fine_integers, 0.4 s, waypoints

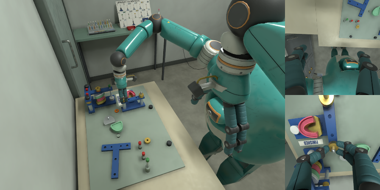R 482 -334 105, 1 0 -100, 5 100 0, 15, tips 0 -16 144, 12 17 146, -12 16 145. L 342 146 405, 0 0 -100, 0 -100 0, 126, tips 0 75 145, 12 -74 147, -12 -74 147. Base. Camera 565 336 707, -21 -72 -66, -95 30 -2
48224,-33445,10490,769,31339,75,1529,0,-1607,14359,1152,1713,14564,-1152,1550,14504,34235,14592,40543,31391,22,14,12610,0,7514,14544,1152,-7404,14655,-1151,-7405,14655,0,0,0

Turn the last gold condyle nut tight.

48273,-33143,12065,933,31344,27,2301,0,-2095,14413,1152,2121,14607,-1152,2010,14527,34190,14525,40562,31405,10,7,12610,0,7514,14544,1152,-7404,14655,-1151,-7405,14655,-39,6,0
